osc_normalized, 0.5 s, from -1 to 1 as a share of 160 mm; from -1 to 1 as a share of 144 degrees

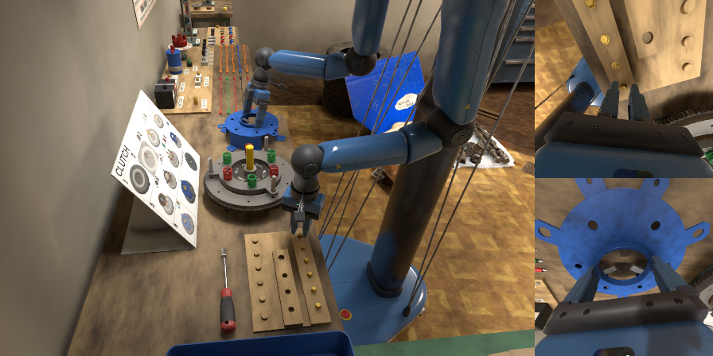R 405 -331 78, 22 9 -97, -37 93 0, 92. L 315 221 52, 0 0 -100, 88 -48 0, 20. Base. Camera 476 855 742, -9 -78 -63, -99 10 1

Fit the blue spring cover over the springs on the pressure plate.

[0.008, 0.120, 0.300, -0.001, 0.000, -0.003, -0.70, 0.000, 0.000, 0.000, 0.000, 0.000, 0.000, 0.56, 0.000, 0.000, 0.000]
